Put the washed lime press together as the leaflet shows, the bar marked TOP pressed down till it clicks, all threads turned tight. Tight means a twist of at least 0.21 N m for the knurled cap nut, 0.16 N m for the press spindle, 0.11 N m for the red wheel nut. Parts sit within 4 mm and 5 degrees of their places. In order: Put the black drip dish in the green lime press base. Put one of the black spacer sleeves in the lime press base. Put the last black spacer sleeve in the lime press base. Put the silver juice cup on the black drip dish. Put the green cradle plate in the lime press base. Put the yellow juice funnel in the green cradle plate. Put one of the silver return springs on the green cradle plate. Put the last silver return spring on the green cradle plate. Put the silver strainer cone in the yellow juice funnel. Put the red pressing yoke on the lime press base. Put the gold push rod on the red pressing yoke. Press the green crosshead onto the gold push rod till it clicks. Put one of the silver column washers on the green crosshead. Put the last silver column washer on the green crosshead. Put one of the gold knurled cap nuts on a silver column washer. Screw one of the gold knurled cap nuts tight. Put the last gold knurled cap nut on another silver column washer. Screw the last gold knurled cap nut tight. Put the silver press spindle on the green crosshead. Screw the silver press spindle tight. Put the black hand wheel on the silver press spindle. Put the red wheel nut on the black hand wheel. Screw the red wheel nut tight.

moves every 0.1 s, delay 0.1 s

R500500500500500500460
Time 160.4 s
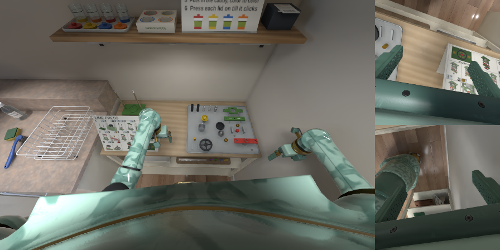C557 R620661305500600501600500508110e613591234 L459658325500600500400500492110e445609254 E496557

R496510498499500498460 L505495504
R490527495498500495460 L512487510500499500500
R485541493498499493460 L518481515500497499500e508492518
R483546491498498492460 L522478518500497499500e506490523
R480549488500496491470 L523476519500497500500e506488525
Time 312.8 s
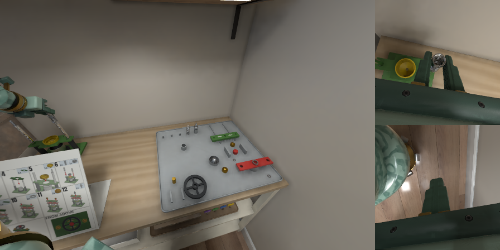C538 R576740227511598517591483537000e566618192 L340577371482571568597500526020e366538263 E520538

hold
hold
L500508499
L500517499
L500525499
L500529500
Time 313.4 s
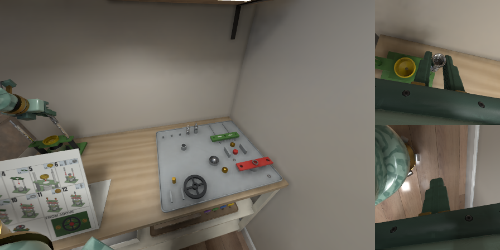C538 R576740227511598517591483537000e566618192 L340580371482571568597500526020e366538264 E520538

L500531500
L500531499
L500528499
L500524499
L501519499
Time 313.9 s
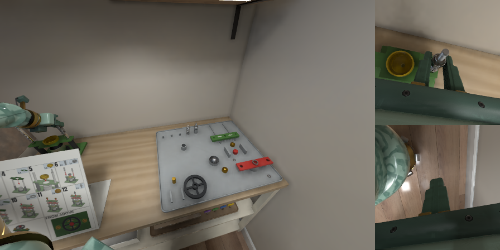C538 R576740227511598517591483537000e566618192 L340596371482571568597500526020e366539266 E520538

L501515499
L500511500
L500508500
L500504499
hold
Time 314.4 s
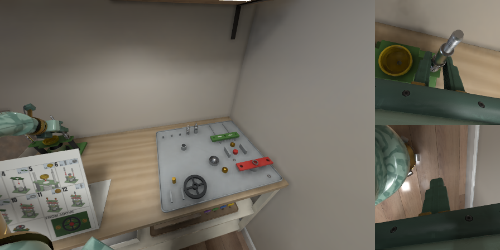C538 R576740227511598517591483537000e566618192 L340603371482571568597500526020e367540268 E520538

hold
hold
L500501500499500500512
hold
hold
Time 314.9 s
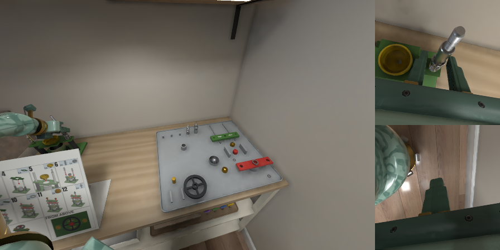C538 R576740227511598517591483537000e566618192 L340604371482571568597501526032e367540268 E520538

hold
L501495498
L501488495
L502478491
L504467487e495496479
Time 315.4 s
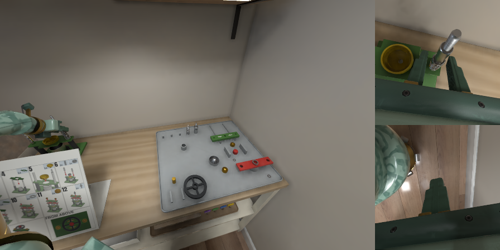C538 R576740227511598517591483537000e566618192 L340601370482571567597501526032e366539267 E520538

L505457485500500500508e496493474
L508451484e497491473
L519457492e498493485
L536469507500501499500
L548484519
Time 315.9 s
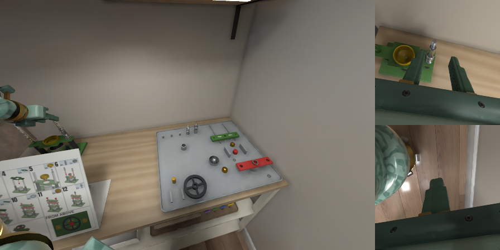C538 R576740227511598517591483537000e566618193 L346580364482571568597500526040e364536256 E520538

L553494523500501500500
L554497524
L554500523500501500500
L553502522500501500500
L553503522
